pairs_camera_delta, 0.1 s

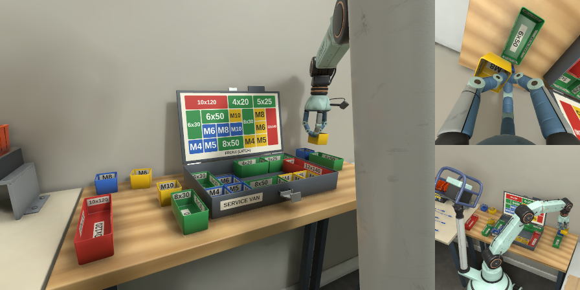R 385 -45 845, 0 97 23, -94 8 -34, 0, tips 0 -9 146, 5 4 146, -5 4 145. Base. Camera 268, 0 -97 -23

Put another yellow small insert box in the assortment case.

position x=-36 y=+9 z=-45 rotation rx=-0.2 ry=-0.3 rz=-0.6 grip=+20 thumb thumb_x=+0 thumb_y=+21 thumb_z=-13 index index_x=-23 index_y=-15 index_z=-20 middle middle_x=+24 middle_y=-15 middle_z=-20 | base forward=+0 left=+0 turn_left=+0.0
